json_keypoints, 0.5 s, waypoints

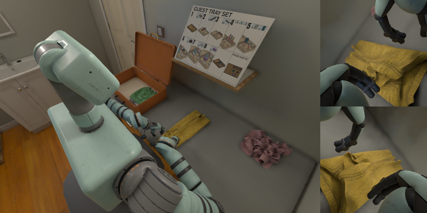R 296 -30 64, 0 2 -100, 96 29 0, 29, tips 13 18 104, 18 60 105, 3 61 105. L 290 96 63, 0 0 -100, -95 30 0, 29, tips 12 -18 104, 18 -60 105, 4 -60 105. Base. Camera 5 -332 836, 42 55 -72, 75 -66 -7
{"right": {"points": [296.8, -32.7, 184.3, 272.6, -37.5, 64.3, 320.0, -23.2, 64.4], "thumb": [12.5, 18.4, 104.2], "index": [17.8, 60.4, 105.3], "middle": [3.2, 60.6, 105.1]}, "left": {"points": [290.0, 95.9, 182.9, 266.3, 103.3, 62.9, 313.4, 88.7, 62.8], "thumb": [12.2, -18.4, 104.1], "index": [17.9, -60.2, 104.9], "middle": [3.6, -60.5, 105.0]}, "base": [0.0, 0.0, 0.000]}

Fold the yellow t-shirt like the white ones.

{"right": {"points": [293.0, -39.9, 183.4, 268.6, -46.8, 63.5, 316.3, -32.4, 63.3], "thumb": [12.7, 18.7, 104.2], "index": [17.8, 59.9, 105.2], "middle": [3.2, 60.7, 105.0]}, "left": {"points": [290.1, 84.6, 181.9, 266.7, 91.6, 61.9, 313.6, 76.9, 61.9], "thumb": [12.4, -18.6, 104.1], "index": [17.9, -59.5, 104.9], "middle": [3.6, -60.1, 104.9]}, "base": [-0.1, 0.0, 0.000]}
